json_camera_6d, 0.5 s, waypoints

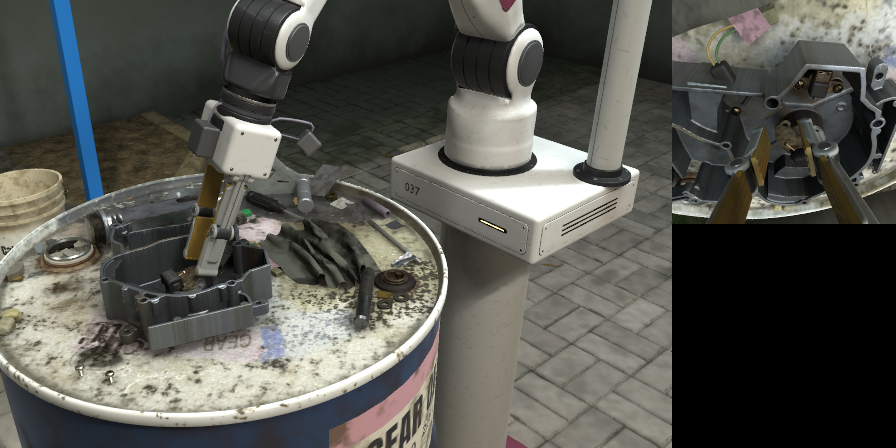R -163 36 879, -32 90 30, 49 43 -76, 31. Camera 494, -1 -88 -47
{"arm": {"position": [-0.163, 0.036, 0.879], "rotation": [0.811, 0.095, 0.578, 0.490, 0.429, -0.759], "gripper": 0.031}}

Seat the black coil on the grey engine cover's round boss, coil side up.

{"arm": {"position": [-0.160, 0.002, 0.864], "rotation": [0.810, 0.097, 0.578, 0.491, 0.429, -0.759], "gripper": 0.046}}
